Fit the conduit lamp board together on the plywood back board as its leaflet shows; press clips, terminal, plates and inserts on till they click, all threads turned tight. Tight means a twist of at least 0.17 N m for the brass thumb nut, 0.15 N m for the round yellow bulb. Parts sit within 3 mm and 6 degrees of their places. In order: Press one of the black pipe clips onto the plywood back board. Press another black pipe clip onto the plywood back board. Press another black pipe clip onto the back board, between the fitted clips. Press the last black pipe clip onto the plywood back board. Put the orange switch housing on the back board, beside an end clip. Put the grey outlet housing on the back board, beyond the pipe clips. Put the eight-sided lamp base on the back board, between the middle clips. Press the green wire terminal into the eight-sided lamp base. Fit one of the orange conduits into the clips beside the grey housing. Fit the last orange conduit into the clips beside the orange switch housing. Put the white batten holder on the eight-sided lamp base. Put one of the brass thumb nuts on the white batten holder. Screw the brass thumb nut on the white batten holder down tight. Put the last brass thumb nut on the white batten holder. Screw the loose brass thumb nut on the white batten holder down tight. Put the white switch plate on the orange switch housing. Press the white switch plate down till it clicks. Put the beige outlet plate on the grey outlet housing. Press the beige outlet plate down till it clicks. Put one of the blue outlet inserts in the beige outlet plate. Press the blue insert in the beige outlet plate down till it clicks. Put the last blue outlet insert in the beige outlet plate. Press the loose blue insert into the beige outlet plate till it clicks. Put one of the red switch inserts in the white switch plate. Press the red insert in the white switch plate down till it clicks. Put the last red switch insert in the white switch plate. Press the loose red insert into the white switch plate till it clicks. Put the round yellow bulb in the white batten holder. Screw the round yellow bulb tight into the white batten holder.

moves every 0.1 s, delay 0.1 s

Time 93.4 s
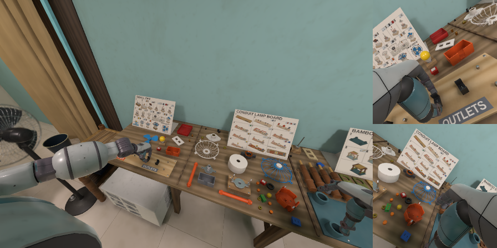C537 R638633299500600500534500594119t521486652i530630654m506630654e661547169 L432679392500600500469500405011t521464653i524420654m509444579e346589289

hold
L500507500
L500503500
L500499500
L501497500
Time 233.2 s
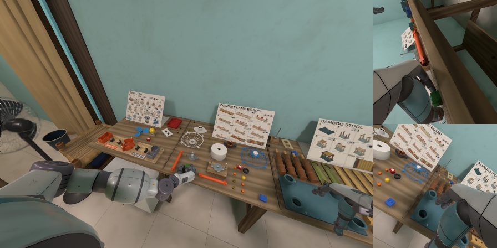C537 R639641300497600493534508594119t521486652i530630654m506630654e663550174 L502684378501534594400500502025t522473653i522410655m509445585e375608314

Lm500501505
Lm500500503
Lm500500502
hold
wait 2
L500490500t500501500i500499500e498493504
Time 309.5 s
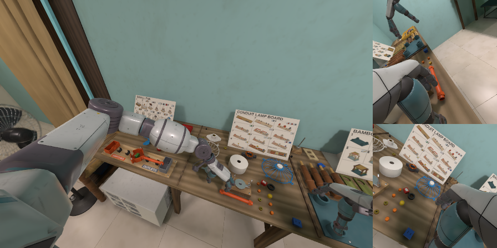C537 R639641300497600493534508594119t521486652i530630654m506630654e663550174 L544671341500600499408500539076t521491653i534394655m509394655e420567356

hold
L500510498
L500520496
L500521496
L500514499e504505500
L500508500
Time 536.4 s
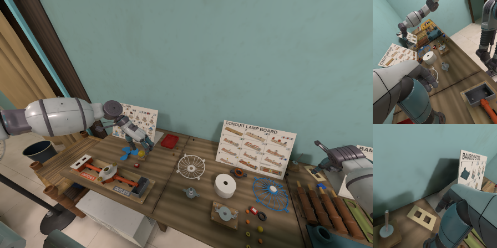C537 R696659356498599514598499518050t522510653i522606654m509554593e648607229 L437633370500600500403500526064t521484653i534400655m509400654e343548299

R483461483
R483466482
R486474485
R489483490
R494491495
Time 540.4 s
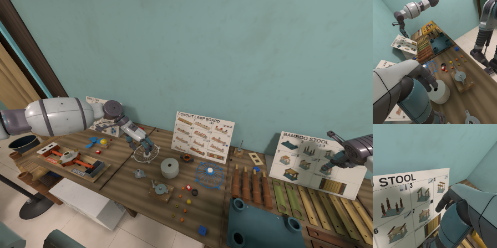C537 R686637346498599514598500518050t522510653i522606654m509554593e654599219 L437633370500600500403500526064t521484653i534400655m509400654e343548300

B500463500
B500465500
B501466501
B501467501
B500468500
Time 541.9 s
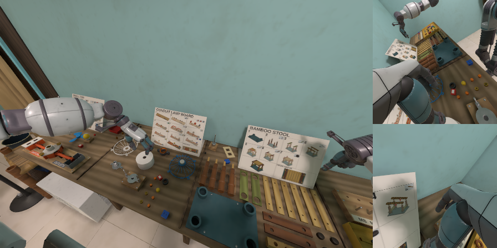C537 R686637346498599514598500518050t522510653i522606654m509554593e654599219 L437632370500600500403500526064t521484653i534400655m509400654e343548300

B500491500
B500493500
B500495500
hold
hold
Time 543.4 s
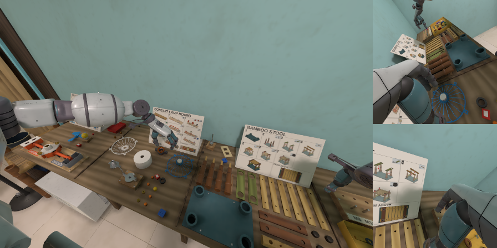C537 R661635321500600507585496552050t522510653i522606654m509554593e661584192 L471635382500600499402500518072t521488653i534396655m509396654e360548323

R463497463496484500500 L550504517501496499500e534500531
R464497465496484500500 L550504517501497499500e536501530
R465496467497486501500 L549503518501497499500e537500528
R472496473498489501500 L549503517501496499500e539500526
R480499480498492501500 L549504517501496500500e540501525
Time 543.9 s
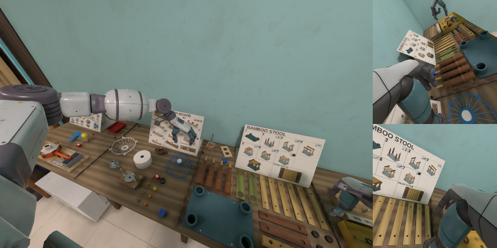C537 R640633301501600501567498574050t522510653i522606654m509554593e663554175 L501637392500600499401500510072t521488653i534396655m509396654e385548343

R490499490498495501500 L550503518501497500500e542501523
R498500497499498502500 L550504517501497499500e543502521
L550503518501496499500e543501519
L549504517501496500500e545503518
L549505517501496500500e546504516
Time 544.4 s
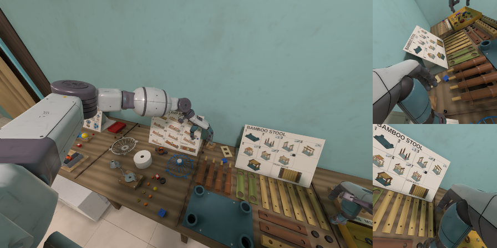C537 R638633298500600500564500577050t522510653i522606654m509554593e663549174 L528640401499600499400499504072t521488653i534396655m509396654e409549355

L549502518501496499500e547503513
L549504517501497499500e548505511
R500501500 L549505517501497500500e550506509
L549505518501496500500e551507507
L549505518501496500500e550508504
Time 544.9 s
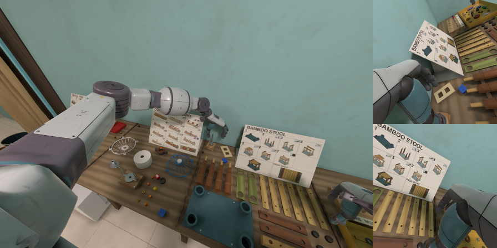C537 R638633299500600500564500577050t522510653i522606654m509554593e663549174 L556642411500600499400500497072t521488653i534396655m509396654e437552361

L543517515501496500500e548515501
L535531513502496500500e542523498
L520541509502496499500e529527496
L508548503501497499500e517528495
L505543499501497500500
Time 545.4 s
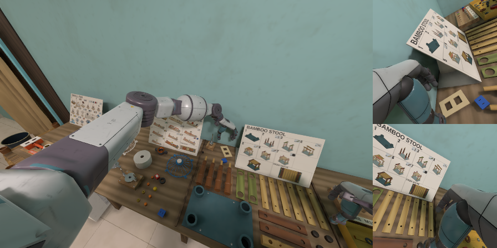C537 R638633299500600500564500577050t522510653i522606654m509554593e663549174 L571659416500600499400500491072t521488653i534396655m509396654e457565360

L508534494
L510523492
L510517492
L505510496
L501504499
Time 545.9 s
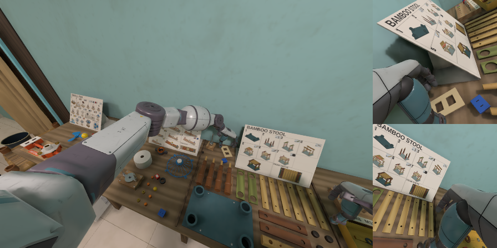C537 R638633299500600500564500577050t522510653i522606654m509554593e663549174 L576671413500600499401499489072t521488653i534396655m509396654e462572358

hold
hold
L500510498
L501519497
L501523497e505513496
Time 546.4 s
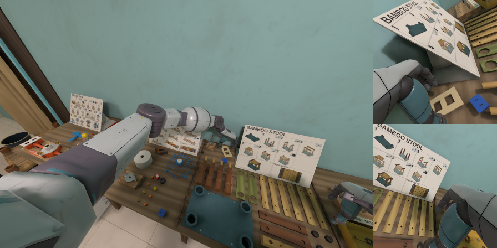C537 R638632299500600500564500577050t522510653i522606654m509554593e663549174 L576674412500600499401500489072t521488653i534396655m509396654e463574357

L500521498e505511496
L499518500e505511496
L500515499e504511496
L500509499e502506498
Le500501499
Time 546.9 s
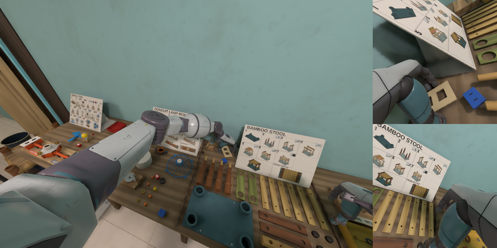C537 R638632298500600500564500577050t522510653i522606654m509554593e663549174 L576683411500600499401500489072t521488653i534396655m509396654e466581355

L500501500
hold
Lt500498500i500501500m500502500
Lt500494500i500505500m500505500
hold
Li500505500m500505500
Lt500496500i500505500m500505500
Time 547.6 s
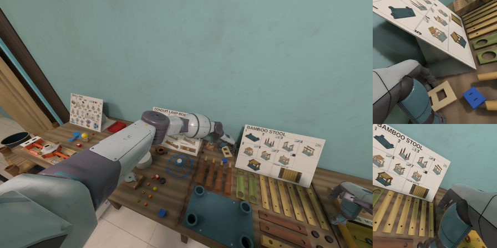C537 R638632299500600500564500577050t522510653i522606654m509554593e663549174 L576683412500600500401500489065t521485653i534399655m509400654e466581355

Lt500496500i500505500m500505500
Lt500496500i500505500m500505500
Lt500496500i500505500m500505500
Lt500495500i500505500m500505500
Lt501500500i500505500m500499500
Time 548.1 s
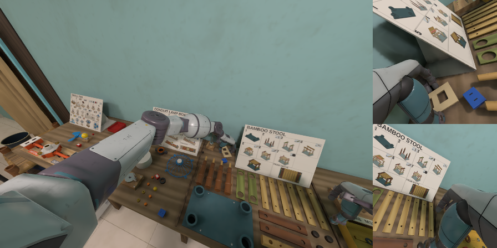C537 R638632299500600500564500577050t522510653i522606654m509554593e663549174 L576683412500600500401500489056t521483654i534405655m509407655e466581355

Li500502500m500499500
Lt501492499i500503499m500504499
Lt501484498i499506499m500508498
Lt501479497i499509498m500510497
L500500500m500509498
L500491500t501480497i499511499m500510498
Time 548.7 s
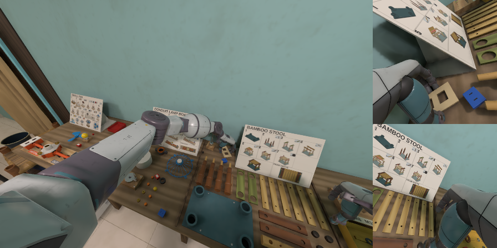C537 R638632299500600500564500577050t522510653i522606654m509554593e663549174 L576683412500600500401500489053t521481653i534407654m509408654e466581355

L501481500i499510499
L501474501
L499478499e494483505
L499487500e496489503
Le499496501
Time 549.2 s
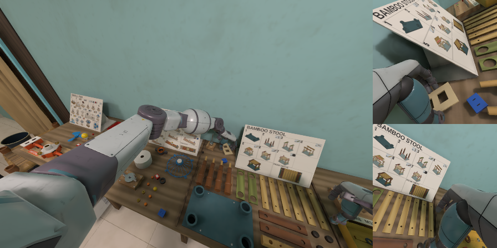C537 R638632299500600500564500577050t522510653i522606654m509554593e663549174 L576674411500600500401500489052t521481653i534408655m510408655e463574357

hold
hold
L500498500
hold
L495498503
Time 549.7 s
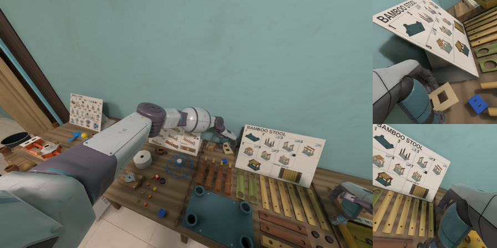C537 R638632298500600500564500577050t522510653i522606654m509554593e663548173 L576673411500600500401500489052t521481653i534408655m510408655e463573357

L487493509
L485481511500498499500
L491466507500494499500e484469507
L497454503500490500500
L500447500500488500500
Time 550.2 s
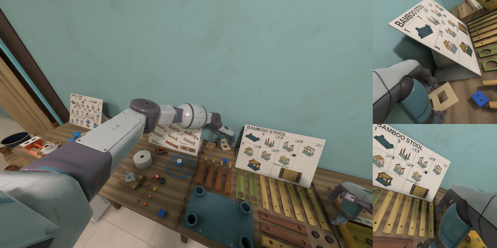C537 R638632298500600500564500577050t522510653i522606654m509554593e663548173 L572662415500600500401500483052t521481653i534408655m510408655e456560360

L499447498499488500500e491444504
L495447498499488500500
L486449499500488500500
L474456497499488501500
L463465496499487500500e466460494
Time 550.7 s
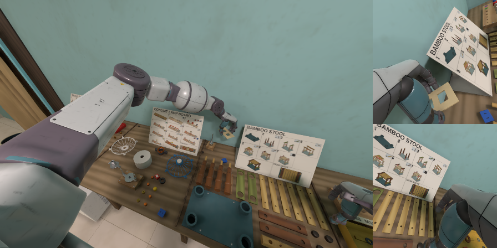C537 R638633299500600500564500577050t522510653i522606654m509554593e663549174 L568636415501600500407501463052t521481653i534408655m510408655e450536361

L454476495499487500500e451481494
L448489494499488500500e443500494
L446496495499488500500e446501492
L447498496499488500500e451497489
L448500495499488501500e449507488
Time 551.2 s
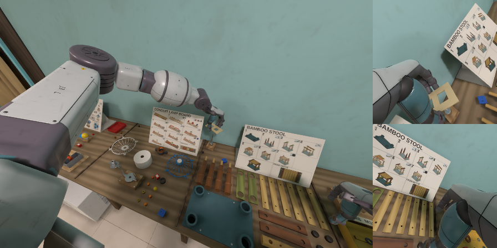C537 R638632299500600500564500577050t522510653i522606654m509554593e663549173 L541625412501600500420501440052t521481653i534408655m510408655e419525356

L447501494500487501500e449511486
L446501494500487501500e453506484
L446498495500488500500e455501481
L446501494499488501500e457503480
L446500495499488501500e458504478
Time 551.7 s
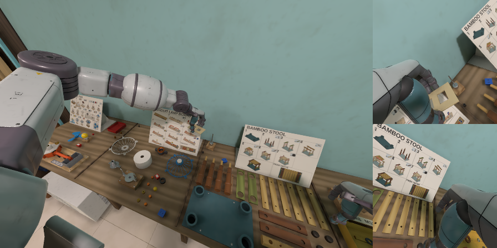C537 R638632299500600500564500577050t522510653i522606654m509554593e663548174 L511625409501600501437501422052t521481653i534408655m510408655e392529346

L447499495499488500500e459504476
L447501494499488500500e461505475
L446501495500487501500e462507473
L446499495500487501500e462514471
L446500495499488501500e462519469
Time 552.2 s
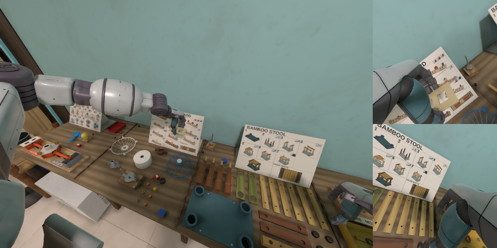C537 R638632299500600500564500577050t522510653i522606654m509554593e663548174 L481625406501600501458501409052t521481653i534408655m510408655e369533331

L446502494499488501500e465517468
L446499496500488501500e468510467
L447500495500487501500e472508468
L447502494499487501500e474511468
L447499495500488500500e474510465
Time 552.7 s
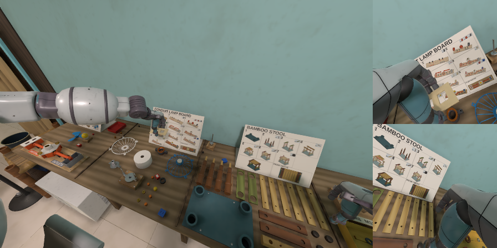C537 R638633299500600500564500577050t522510653i522606654m509554593e663549174 L455625404500600500478500402052t521481653i534408655m510408655e355539317

L446501494500488500500
L446500494500487501500
L446499495500487501500
R500500500 L447500495499488500500
L447500495499488500500
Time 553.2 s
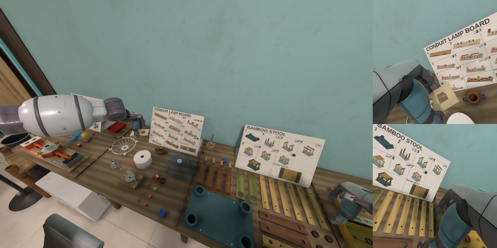C537 R638632299500600500564500577050t522510653i522606654m509554593e663549174 L425625401501600500502500400052t521481653i534408655m510408655e342546297

L446500495500487501500
L445501494500487501500
L446500494500488501500e491512470
L447500494500488501500e490512472
L447500495500487501500e492512475
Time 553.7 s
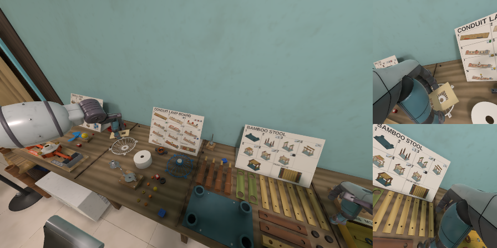C537 R637632298500600500564500577050t522510653i522606654m509554593e663548173 L392625397501600500527500404052t521481653i534408655m510408655e333552275

L446499496500487500500e494510475
L447501495500488500500e495509477
L446501494500488501500
L446499495500487501500
L446500494500487501500
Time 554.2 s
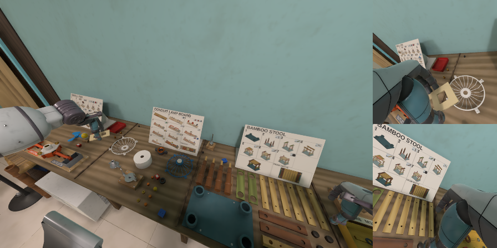C537 R638632299500600500564500577050t522510653i522606654m509554593e663548174 L363625394501600500549500413052t521481653i534408655m510408655e331557263

L447500494500488501500e498506485
L447500495500488501500e499507489
L446503495500487501500t502480497i500510498m499510497e499504491
L447506495500487501500e499501493
L449511495500487501500e500502498
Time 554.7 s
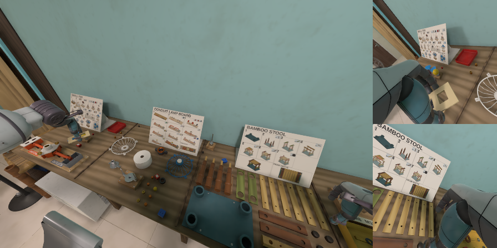C537 R638632299500600500564500577050t522510653i522606654m509554593e663549174 L333626391501600500569500427052t521481653i534408655m509408654e330560258

L451520495500488501500
L456528496500488501500
L462535497500487501500
L471543497500487501500e502496516
L480549498501488501500e503497521
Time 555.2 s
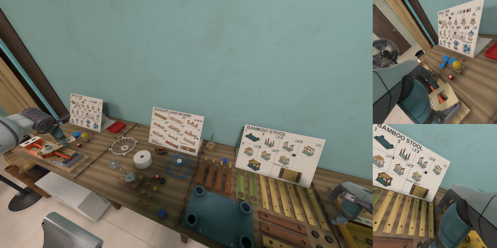C537 R638632298500600500564500577050t522510653i522606654m509554593e663548174 L311638389501600500583499444052t521481653i534408655m509409654e330558260

L487550500501488500500e504495527
L494549500500489500500
L498540501500492501500
L500529500500495501500
L501517499
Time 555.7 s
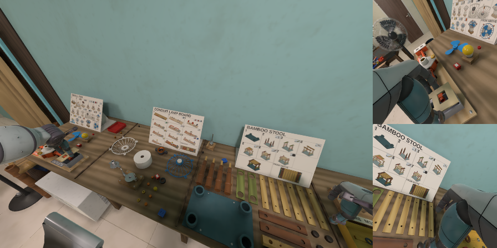C537 R638633299500600500564500577050t522510653i522606654m509554593e663549174 L303665388500600500593500463052t521481653i534408655m509409654e334554277

L501507499
hold
L500499500
hold
hold
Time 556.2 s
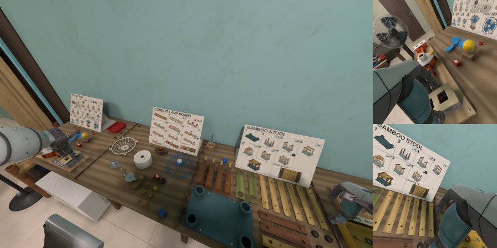C537 R638633299500600500564500577050t522510653i522606654m509554593e663549174 L304668388500600500593500464052t521481653i534408655m509409654e334554279

hold
L501500501
hold
hold
hold
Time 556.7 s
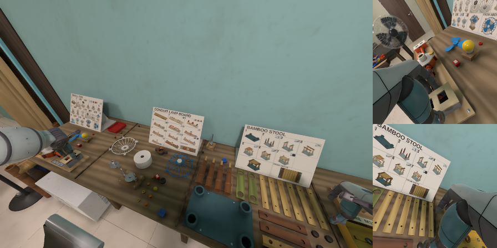C537 R638633299500600500564500577050t522510653i522606654m509554593e663549174 L304668389500600500593500464052t521481653i534408655m509409654e334554279

L499501501
L499503503500499500500
L499503502e502496508
L499502500e500497505
L498502500e501497503
L497504499e500498504
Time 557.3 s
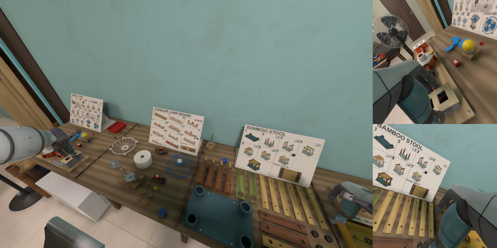C537 R638633299500600500564500577050t522510653i522606654m509554593e663549174 L303669389500600500594500465052t521481653i534408655m509409654e335552282

L498502500
L498505498
L499504500
L500505500
L501504500
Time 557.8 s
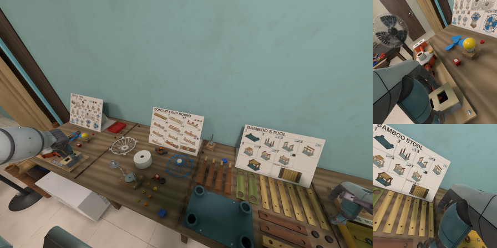C537 R638632299500600500564500577050t522510653i522606654m509554593e663549174 L302671389500600500594500465052t521481653i534408655m509409654e336552284

hold
L500502500
hold
Lt502485498i499507499m499507498
Lt501495500i500502500m500502500
Lt500501500i500499500m500499500
hold
Li500499500m500499500
Lt500501500i500499500m500499500
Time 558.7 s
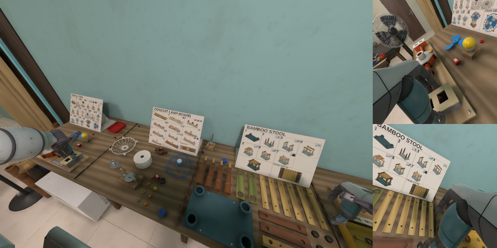C537 R638633299500600500564500577050t522510653i522606654m509554593e663549174 L302672389500600500594500465056t521484653i535407655m509407654e336552284

Lt500502500i500497500m500497500
Lt500505500i500493500m500493500
Lt500503500
Lt500501500i499496500
L500499500t500497500i499499500
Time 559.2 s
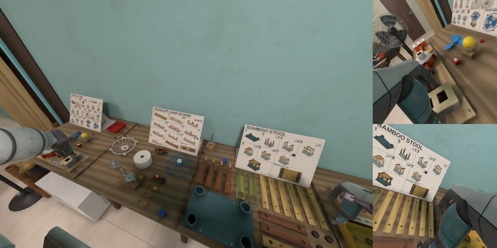C537 R638632299500600500564500577050t522510653i522606654m509554593e663549174 L302672389500600500594500465066t521487653i535400655m509400654e336552284

L500492500
L497485501e496498493
L488488504e499497499
L479495507e503498509
L480502508
